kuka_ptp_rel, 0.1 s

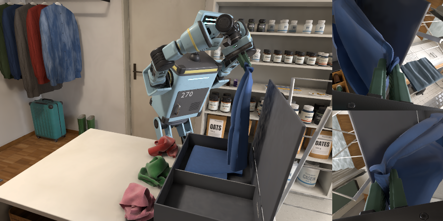R joints 142 27 -82 66 -80 85 95, 625 -144 1328, 49 30 -82, -62 -53 -57, 7. L joints 150 -2 -84 67 84 -99 11, 540 -43 1330, 63 9 -77, 62 54 57, 7. Torso joints 444. Base. Camera 1216 -910 1467, -79 50 -35, 52 85 4

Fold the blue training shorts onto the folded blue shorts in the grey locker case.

R: PTP_REL {A1 -0.51, A2 -0.86, A3 -0.17, A4 -0.89, A5 -0.33, A6 -0.58, A7 -0.19}
R: GRIP(4.8)
L: PTP_REL {A1 -0.65, A2 0.68, A3 -0.28, A4 0.42, A5 -0.49, A6 0.51, A7 -0.26}
L: GRIP(5.9)
